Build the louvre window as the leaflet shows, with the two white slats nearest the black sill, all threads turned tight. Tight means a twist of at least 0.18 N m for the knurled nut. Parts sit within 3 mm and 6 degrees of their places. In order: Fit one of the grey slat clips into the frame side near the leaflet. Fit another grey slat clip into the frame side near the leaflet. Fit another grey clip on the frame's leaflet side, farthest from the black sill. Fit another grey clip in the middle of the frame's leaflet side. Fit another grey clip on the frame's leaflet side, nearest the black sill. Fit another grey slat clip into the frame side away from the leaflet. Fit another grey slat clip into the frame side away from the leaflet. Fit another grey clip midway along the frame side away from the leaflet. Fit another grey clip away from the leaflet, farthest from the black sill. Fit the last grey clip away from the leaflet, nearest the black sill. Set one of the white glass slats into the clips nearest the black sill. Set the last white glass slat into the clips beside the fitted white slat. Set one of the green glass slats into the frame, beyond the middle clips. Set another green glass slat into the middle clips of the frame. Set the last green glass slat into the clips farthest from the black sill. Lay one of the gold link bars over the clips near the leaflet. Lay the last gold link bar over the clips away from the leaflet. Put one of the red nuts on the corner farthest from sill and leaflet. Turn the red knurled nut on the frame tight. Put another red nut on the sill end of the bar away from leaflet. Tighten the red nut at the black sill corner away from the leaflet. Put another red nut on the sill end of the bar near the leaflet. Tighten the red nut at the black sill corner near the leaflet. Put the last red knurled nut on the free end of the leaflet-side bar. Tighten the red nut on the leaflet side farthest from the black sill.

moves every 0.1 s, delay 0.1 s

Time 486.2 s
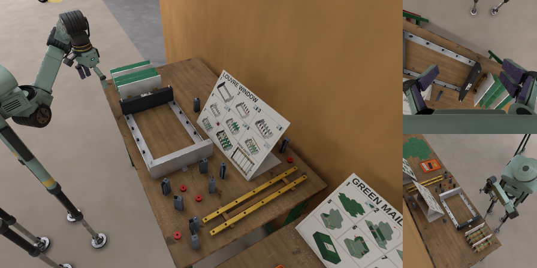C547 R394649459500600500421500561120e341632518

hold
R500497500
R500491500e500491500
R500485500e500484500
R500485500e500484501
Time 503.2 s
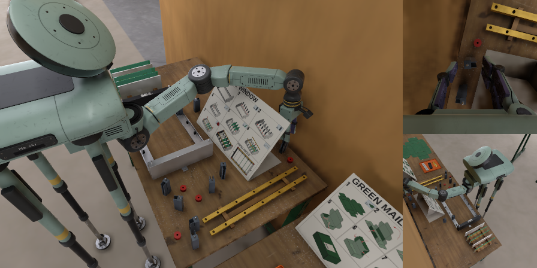C547 R597691426514598485426501432052e504647461

hold
hold
hold
Re499494498
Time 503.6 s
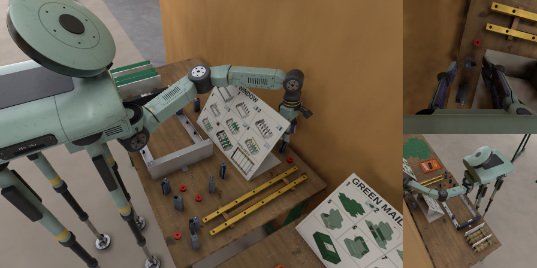C547 R597691426514598485426501432052e503647461

Re497485495
Re495478493
Re495476491
Re495476489
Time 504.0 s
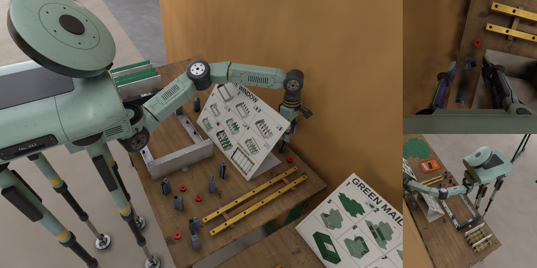C547 R597692426514598485426501432052e502642460

Re496477487
Re496478486
Re497482488
hold
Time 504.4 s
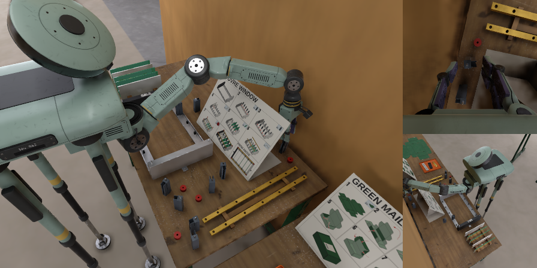C547 R597692426514598485426501432052e500632454

hold
hold
R499514500500499501491e502509506
R498528500e503519513
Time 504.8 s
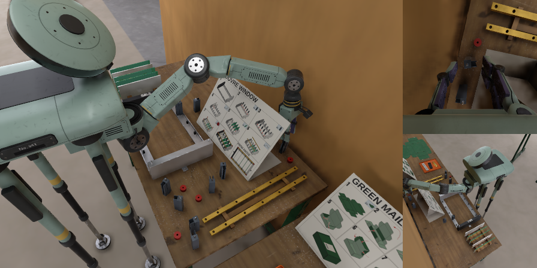C547 R597692426514598485426501432052e500630453

R499533501500499501500e503523515
R500526500500500500460e503520512
R500514499500500500460e502512507
R500505499500500500460
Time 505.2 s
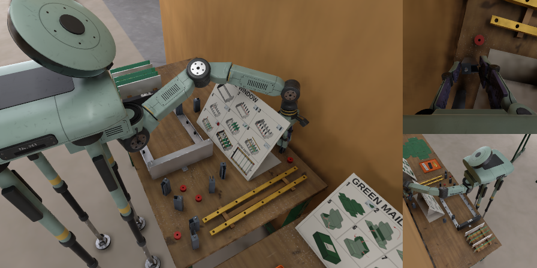C547 R597704426513598486427500432037e501638458

R500500500
hold
hold
R500498500
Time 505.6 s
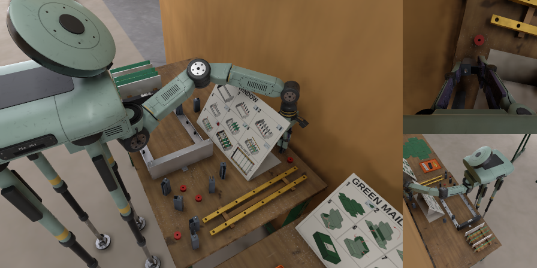C547 R597704426513598486427500432031e502639459

R498487500e498502503
R495474500e496503507
R490461505e493502510
R486451512500501500500e491502513
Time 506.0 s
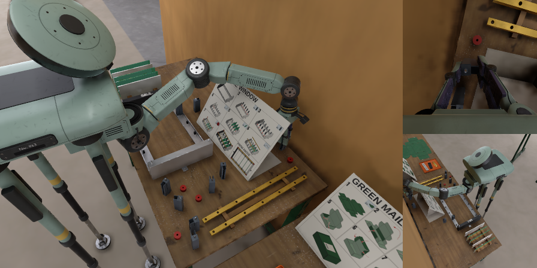C547 R595697426513598486427500432031e501640460

R481449521500502500500e488506517
R478451528500503500500e486501516
R475452531500503499500e479490515
R473451529501502497500e473481514
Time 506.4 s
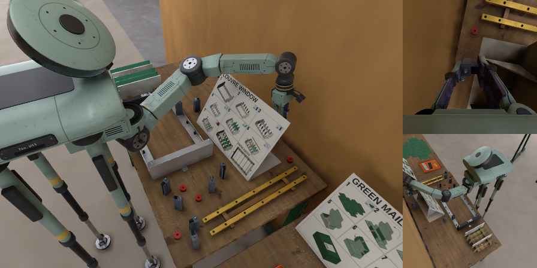C547 R587676435514598485425501434031e496640467

R469454524503502493500e466487521
R465455522504502489500e461496528
R463457520504501488500e460499527
R463456519504501489500e460493519
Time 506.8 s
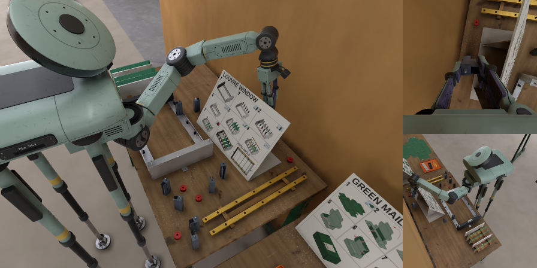C547 R574656446526596489424513436031e482635476

R463454517504502493500
R463454517503503498500
R459462516503503501500
R454474516502503501500
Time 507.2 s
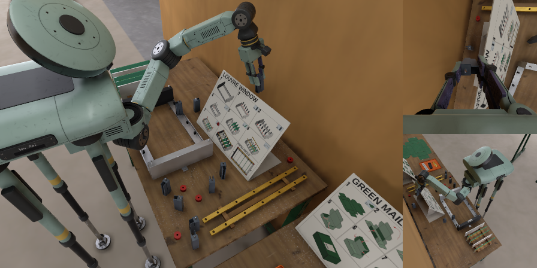C547 R558637453535593493424523439031e467631481

R447487514502503501500
R443500510502504502500
R449520505502504503500e455513516
R456538501501503503500e457521517
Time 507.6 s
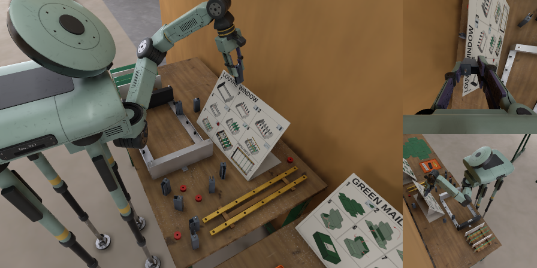C547 R536634459534594495421525444031e450630486

R463548499499503506500e466527516
R465552498497504509500
R466553497494505513500e477525510
R467554496492505515500e475518506
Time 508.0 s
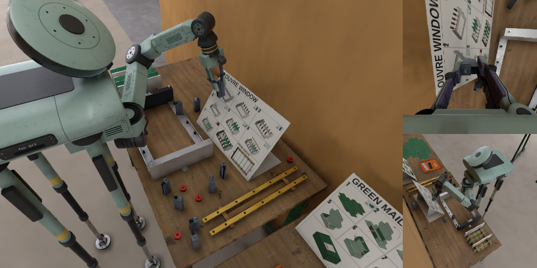C547 R520653459525596493417518447031e435640493

R467553494493504513500e474519505
R467551491495503508500e467517502
R465550489497503504500e459514498
R466546488499503501500e461518497
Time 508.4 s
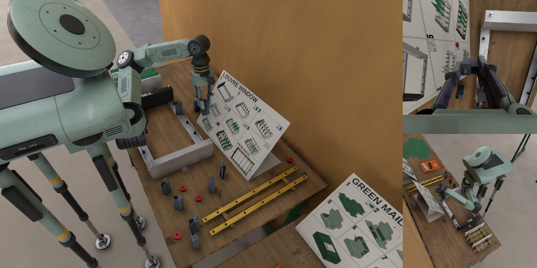C547 R506676456510598484413501451031e423648495

R471542488e470525499
R477537490499502501500e478523499
R487528494
R494520498
